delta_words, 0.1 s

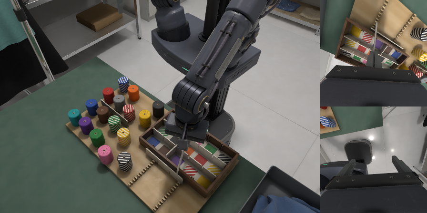R -213 519 1030, 0 100 0, -66 0 75, 110. L 66 649 398, 0 100 0, -95 0 31, 1. Base. Camera 780, -1 76 65, 100 1 0

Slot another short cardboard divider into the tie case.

R right 0 tipaway 0 L right 14 down 2 away 11 cw 9 close 1 B500500500
